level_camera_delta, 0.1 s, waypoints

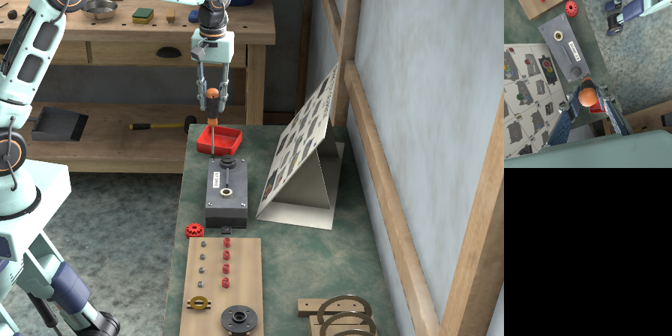R -78 809 1498, -1 100 0, -99 -1 14, 32. Base. Camera 1051, 1 56 83, 100 -3 0

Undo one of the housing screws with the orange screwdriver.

R500503500500499499468 B500500500
